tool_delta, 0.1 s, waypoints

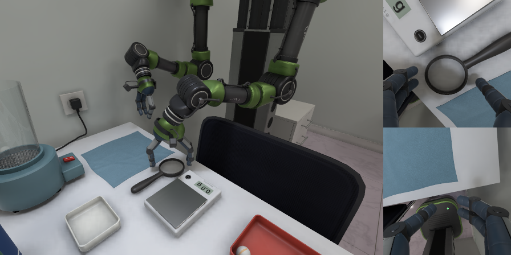R -190 333 743, -7 99 -8, -63 2 78, 33, tips 0 -26 145, 12 25 146, -12 25 146. L -64 386 489, 0 100 0, -99 0 -15, 97, tips 0 58 145, 12 -57 146, -12 -57 146. Base. Camera 1181, 0 47 88, 100 0 0

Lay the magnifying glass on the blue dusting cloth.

R500500499500500499499t500500500i500500500m500500500 L500500518499499501501t500500500i500499500m500499500 B500500500
